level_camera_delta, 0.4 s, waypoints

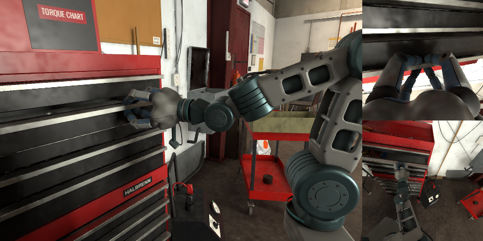R -144 107 591, -90 -1 44, -30 -70 -64, 13, tips 0 -15 156, 20 0 157, 0 17 156, -16 0 156. Camera 307, -1 25 97, 100 2 0

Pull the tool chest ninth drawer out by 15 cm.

R537500469498501498487t500523485i463500474m500467477r536500474
